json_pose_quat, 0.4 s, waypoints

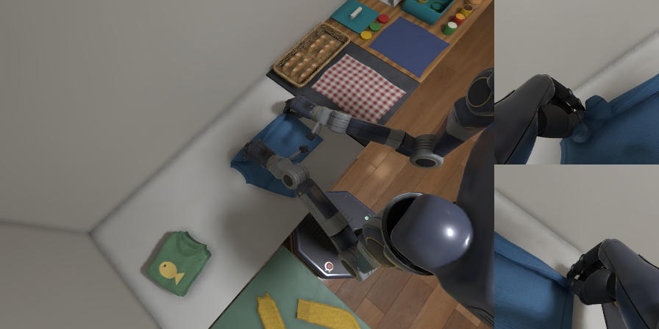R 538 -87 35, 48 0 -88, 88 0 48, 0, tips 17 46 122, 23 56 127, 3 52 124, -12 48 122, -27 50 110. L 520 148 58, 48 0 -88, -88 0 -48, 0, tips 18 -52 120, 21 -60 127, 4 -48 122, -12 -49 122, -28 -51 109. Base. Camera 247 420 930, 27 -23 -94, -72 -69 -4
{"right": {"position": [0.538, -0.087, 0.035], "rotation": [0.175, 0.683, 0.687, 0.177], "gripper": 0.000, "thumb": [0.017, 0.046, 0.122], "index": [0.023, 0.056, 0.127], "middle": [0.003, 0.052, 0.124], "ring": [-0.012, 0.048, 0.122], "little": [-0.027, 0.050, 0.110]}, "left": {"position": [0.520, 0.148, 0.058], "rotation": [0.173, -0.686, 0.685, -0.174], "gripper": 0.000, "thumb": [0.018, -0.052, 0.120], "index": [0.021, -0.060, 0.127], "middle": [0.004, -0.048, 0.122], "ring": [-0.012, -0.049, 0.122], "little": [-0.028, -0.051, 0.109]}, "base": [0.000, 0.000, 0.000]}

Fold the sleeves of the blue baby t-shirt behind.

{"right": {"position": [0.534, -0.089, 0.027], "rotation": [0.189, 0.679, 0.684, 0.188], "thumb": [0.020, 0.075, 0.105], "index": [0.019, 0.031, 0.115], "middle": [0.004, 0.044, 0.120], "little": [-0.027, 0.051, 0.110]}, "left": {"position": [0.508, 0.148, 0.036], "rotation": [0.187, -0.683, 0.681, -0.189], "thumb": [0.020, -0.075, 0.105], "index": [0.020, -0.034, 0.115], "middle": [0.005, -0.045, 0.120], "little": [-0.028, -0.052, 0.109]}, "base": [-0.001, 0.000, 0.000]}
